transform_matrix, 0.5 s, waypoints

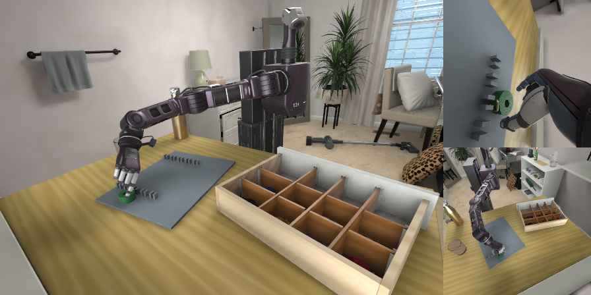R 88 -794 48, -6 -46 -88, 99 -13 0, 39, tips 12 4 105, 12 75 105, 5 36 62, -8 34 55, -17 33 50. Base. Camera 711 -894 391, -74 55 -39, 61 79 -7
matrix: 0.114 0.992 -0.061 0.088 0.876 -0.129 -0.464 -0.794 -0.468 0.000 -0.884 0.048; gripper: 0.039; thumb: 0.012 0.004 0.105; index: 0.012 0.075 0.105; middle: 0.005 0.036 0.062; ring: -0.008 0.034 0.055; little: -0.017 0.033 0.050
base: 0.000 0.000 0.000

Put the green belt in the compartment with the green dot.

matrix: 0.113 0.992 -0.061 0.088 0.876 -0.129 -0.464 -0.793 -0.468 -0.001 -0.884 0.032; gripper: 0.031; thumb: 0.012 0.010 0.105; index: 0.012 0.067 0.105
